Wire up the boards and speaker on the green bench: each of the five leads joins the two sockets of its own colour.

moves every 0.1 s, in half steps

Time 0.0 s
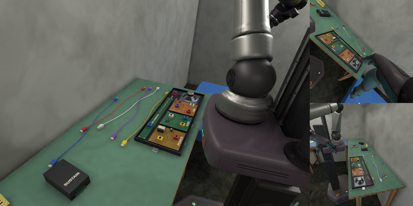C532 R608554456500600500403500525096t515488623i521606624m504606625r487607622l472604602e564476411

R499500499
B497497500
B489490500
B479481500
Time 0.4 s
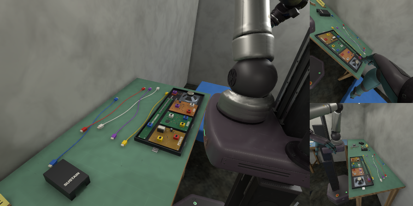C532 R609554457500600500403500525096t515488623i521606624m504606625r487607622l472604602e566476412

B469473500
B461466500
B457461500
B456460500
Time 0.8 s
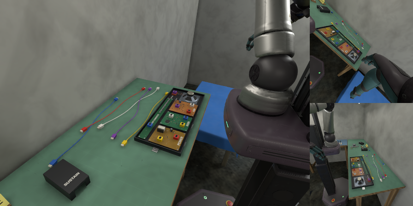C532 R630554466500600500403500525096t515488623i521606624m504606625r487607622l472604602e585476422

B457461500
R497498497 B460464500
B466470500
B474478500
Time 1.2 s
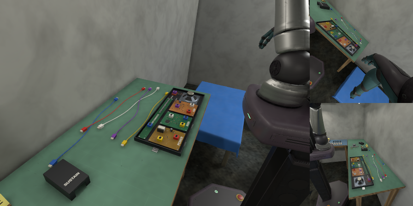C532 R651555478500600500403500525096t515488623i521606624m504606625r487607622l472604602e606476433

B484486500
hold
hold
hold
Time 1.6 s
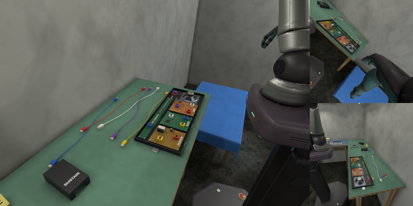C532 R655554480500600500403500525096t515488623i521606624m504606625r487607622l472604602e611475435

hold
hold
hold
hold
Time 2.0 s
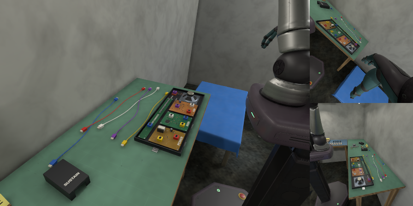C532 R655554480500600500403500525096t515488623i521606624m504606625r487607622l472604602e611476435

hold
hold
Ri499500500m500491500r500498500
Ri497500500m500470494r500475500l501490505
Ri495500500m501448474r501445484l504460505
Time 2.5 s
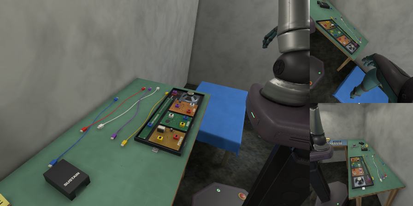C532 R655554480500600500403500525091t515488623i519606624m504584622r487589622l473598606e611476435

Ri495500500m502450454r502442458l507438483
Rm502472458r502464448l506450456
Rr501489463l503478457
Rr501499485l500498475
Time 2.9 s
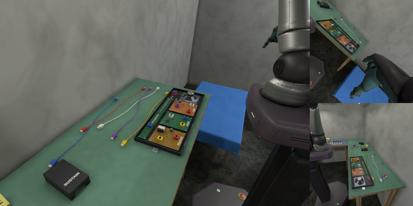C532 R655554480500600500403500525072t515488623i515605624m506544576r490540568l479538565e611476435

Rm500499498r501500496l500500494
Rl501500498
Rr500500499l501500498
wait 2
R483504491499500501500t500508502i500486502
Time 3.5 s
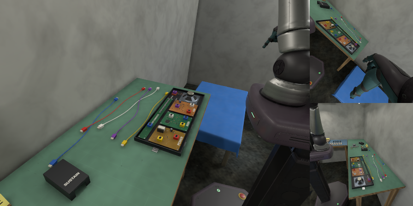C532 R655554480500600500403500525071t515488623i515605624m506543574r490540566l479539560e611476435

R465510483496500501500t500512502i500483502
R431520466491502502500t500512501i500485501
R401528452487504504500t500510500i500489500
R376536440486504505500t500509500i500489500
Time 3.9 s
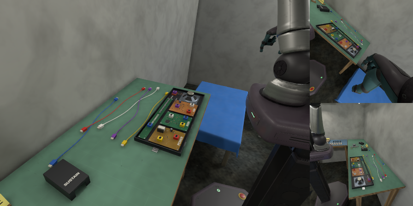C532 R643558474498600494404500527046t515503625i515584626m506543574r490540566l479539560e606473431

R367540432484504506500t500510500i500489500
R363542431483504508500t500510500i500489500
R363544431481504506500t500509500
R360544431481504506500t500509500i500494500
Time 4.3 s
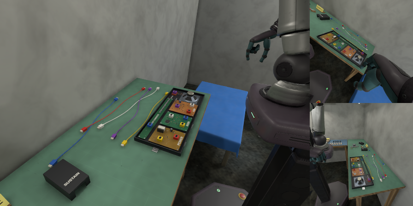C532 R619566462494599484404499529028t515515625i515572626m506543574r490540566l479539560e598467418

R360544431481504506500t500509500i500495500
R360544431483504508500t500506500i500498500
R361542432483504508500t500504499i500493499m500500499l500501499
R363542431483504508500t500504500i500499500m500501500
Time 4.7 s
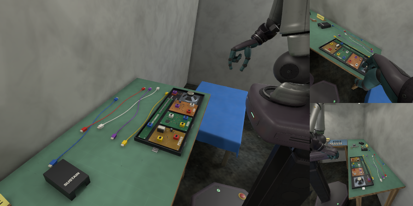C532 R594574450490596474405498531017t515523624i515567625m506543574r490540566l479539560e595464406

R364542432484504506500t500506499i500494499
R364544432484504506500t500502500i500502500m500500501
R364544432484504506500
R365544434484504506500
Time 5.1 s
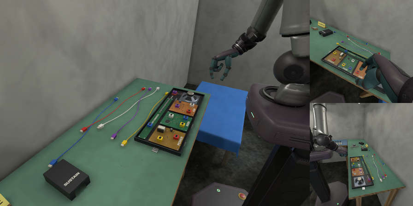C532 R570581438486592464406499533015t515526624i515567625m506544575r490540566l479539559e592464401

R365546434484506506500
R365548434484504506500
R365548434486504508500
R365550437487504507500
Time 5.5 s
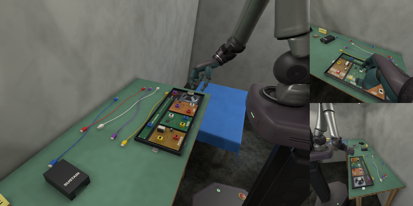C532 R546589426483588456406499535015t515525624i515568625m506543575r490540566l479539559e582467402

R365550437487504507500
R364550435487504507500
R365550434487506507500
R364548435487506507500
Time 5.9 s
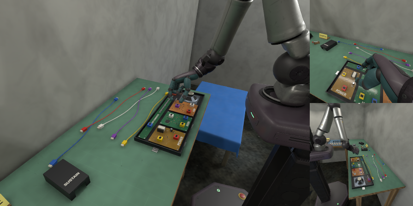C532 R523598414479584449407500538015t515525624i515568625m506543575r490540566l479539559e568474402

R364548435487504507500
R361550435486504508500
R358552432486504508500
R360552433486506508500
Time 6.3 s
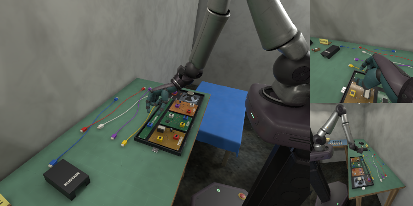C532 R499607402476578443408501539015t515525624i515568625m506543575r490540566l479539559e554484400

R361550435488504508500
R374554442488504508500
R390560449490504507500e434580482
R422572466491504505500e438586489
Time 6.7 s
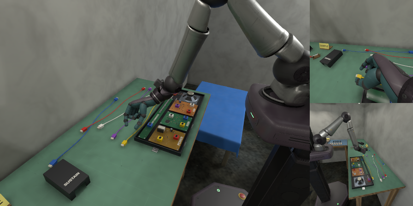C532 R478617391473573438409501541015t515525624i515568625m506543575r490540566l479539559e542496398

R453580481e445584494
R479570495
R493552501
R500528503
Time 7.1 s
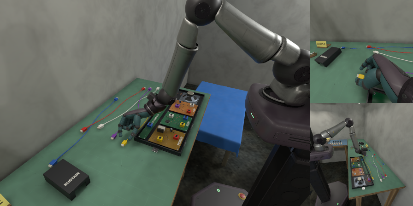C532 R473628389472572437409501542015t515525624i515568625m506543575r490540566l479539559e534508397

hold
hold
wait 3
R501496501
hold
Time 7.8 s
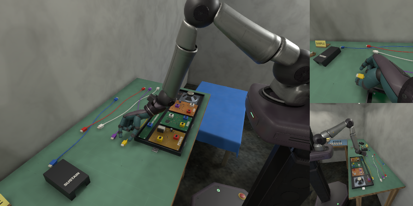C532 R473629390471572437409500542015t515525624i515568625m506543575r490540566l479539559e534510397

hold
hold
R501506504
R498516507
R497530511500502500500
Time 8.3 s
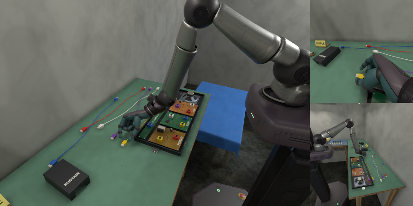C532 R473630390471572437409500542015t515525624i515568625m506543575r490540566l479539559e533511397

R498538510
R500536508
R500526503
R501514501
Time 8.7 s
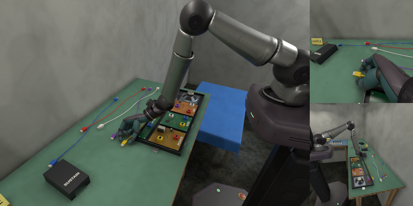C532 R472636392471572437409500543015t515525624i515568625m506543575r490540566l479539559e531517399

hold
hold
Rt498505500i499496500
hold
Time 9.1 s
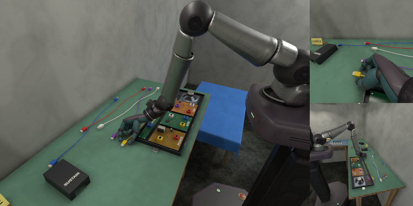C532 R472636392470572437409500542015t516526625i516567626m506543575r490540566l479539559e531517399

Ri500495500
Rt499506500i500494500
Rt498506500i500494500
Rt498507499i500492499
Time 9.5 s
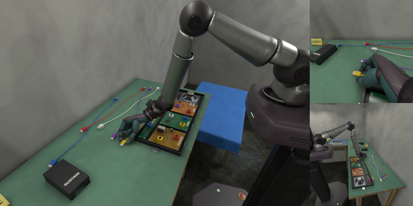C532 R472636392470572437410499543008t516531625i516565627m506543575r490540566l479539559e531517399

Rt499507499i501491499
Rt499507499i501490499
Rt499503500i501491499
Rt499506498i501490497m500500499
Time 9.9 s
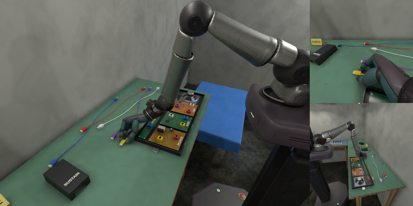C532 R472636392470572437410499543003t516534625i516562627m506543575r490540566l479539559e531517399

Rt500512496i502484494m500500497r500500497l500500498
Rt501518493i503479491
Ri503480492m500500497r500500497l501500497
R506496497i503479492m500500497r500500497
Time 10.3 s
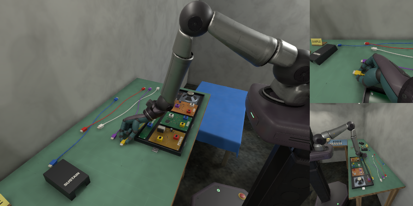C532 R472636392470572437410499543002t517535624i516560626m506544571r490540563l479539556e531517399

R506484497t500518494m500500497r500500497l501501498
R503462497m500500497r500500497l500500498
R501444499t500513496i502485495m500500497r500500497l500500498
R503454500t501509497i502490497m500500497l500500498e516462491
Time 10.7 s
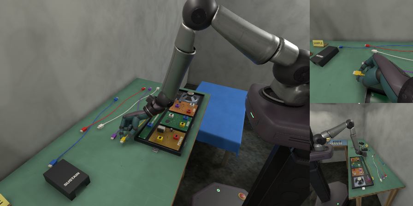C532 R472630391470572437410500543002t515534625i515560626m506544567r491540559l479540554e533512399

R503474500t501510497m500500497r500501498l500501498
Rm500500497
Ri501490497m500501498l500501499
Rr499501499
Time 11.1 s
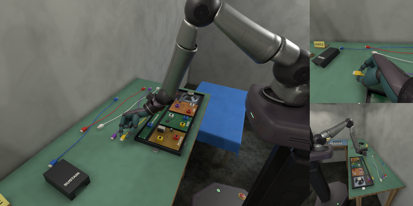C532 R472628391471572437410500543003t515534625i516560626m506544564r491541558l479541552e534510398

hold
hold
R494492500503498500500
R483482496507494499500
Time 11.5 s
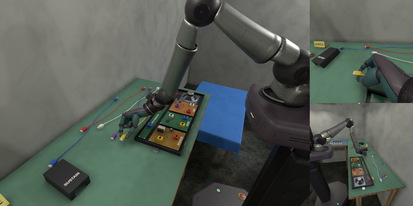C532 R472628391471573438409500542003t515534625i516560626m506545564r490542557l478541552e534509397

R462466491514486495500
R443450485521476494500
R416432477529468493500t502510497r500501499
R399422473536462492500e515468472
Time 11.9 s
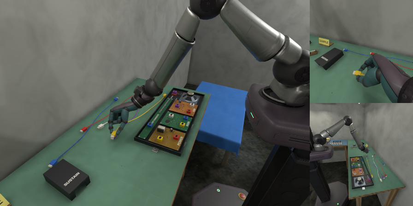C532 R461620388483581444404499528003t516534625i516560626m506545564r490542557l478541552e537504395

R384416471543460493500t502511497i501488497l500500499e506484456
R375416471545458496500m500500499e491508435
R372422471548458499500t502513496i502487496
R375430471547456500500t502515495i503485494r500501500
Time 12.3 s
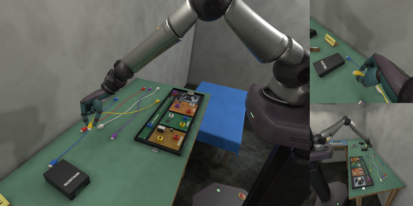C532 R440606384497594465400497502003t517534625i515560626m507545563r490542556l478541551e536504385

R402442473548456505500t501517495i503483494
R440454479546456509500t501519493i503482493
R498472491545456516500t501520493i503480493
R548488502542456521500i503480492l500501500
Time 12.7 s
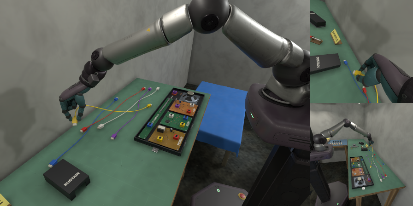C532 R431600382497600492403495474002t517535624i516560626m507545563r490543556l478541551e533510376

R586502511537460523500t501517494i503481493r500500499
R603512514532466523500t501512496i502487495e550414554
R607516516527470521500t501510497i502489496e550422581
R603516514525472518500t501513496i502487496e546438588
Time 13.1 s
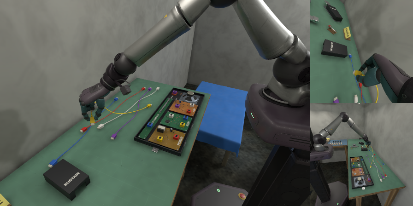C532 R447602385483598508412489454003t517534625i516560626m507545563r490543556l478542551e542495384

R597514511522474515500t501515495i503485495e540454561
R590516509522474515500t501517494i503483494e531466510
R592518511522474515500t501518494i503481493e523474463
R611520514527468521500t501520493i503480492e522476439
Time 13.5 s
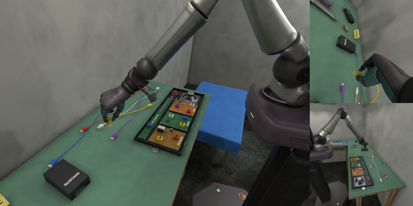C532 R460604386474595516420488442003t517534624i516560626m507545563r490543556l478542551e548488388

R636524521533464527500e522478444
R653526527537460531500t501517494i503481493
R659526531538458533500t501519493i503480492
R649532529537460528500
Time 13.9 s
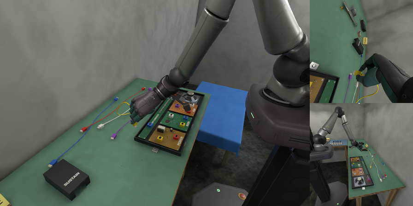C532 R484608390454585526438489423002t516534624i516560626m507545563r490543556l478542551e551485380

R636538524534462525500
R611546520527470521500
R584552515521476516500
R552552512512486510500
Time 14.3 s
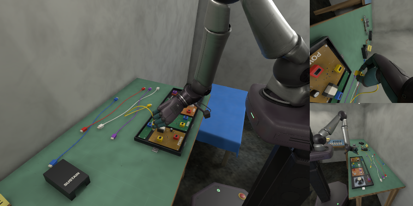C532 R505617394436571529456497410002t516535624i516560626m507545563r490543556l478542551e544493379

R528550507507492505500t501514496i503485495
R513538502t500509497i501490497
R506526500t500510497i501490497
hold
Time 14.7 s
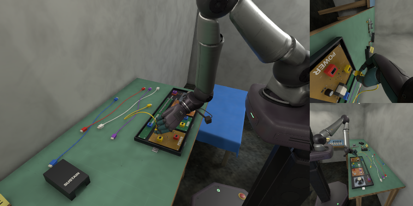C532 R507623394435570529458499409003t516534625i515560626m507545563r490543556l478542551e538501380

hold
hold
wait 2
R503502500506492500500
R503508500508484500500t501509497i502491497m500500501r500500501l501499501
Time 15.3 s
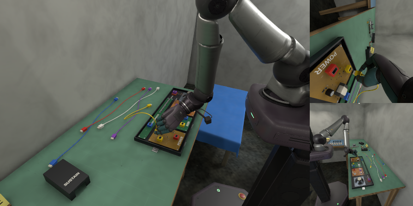C532 R507623394434570529460500408003t516534625i515560626m507545563r490543556l478542551e537502380

R503516500508486500500t501509498
R501520501503492497500i501491498m500500502r500499502
R500514500492498483500l500500501
R500504500482502465500t501508498
